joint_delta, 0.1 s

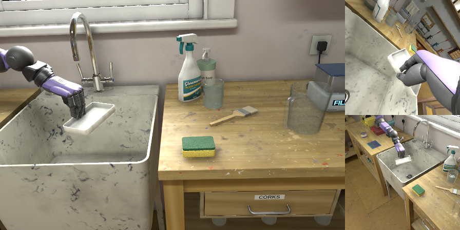R joints 5 2 92 4 -48 -5, 520 -48 82, 15 -7 -99, 98 -9 16, 0, tips 19 46 122, 23 59 122, 5 52 125, -12 48 118, -27 49 106. Torso joints 470. Base. Camera 850 -842 488, -2 88 -47, 100 0 -4

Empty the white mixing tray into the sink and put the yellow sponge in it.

R500500500501500497500t504539473i497476490m501482490r500498499 B500500500
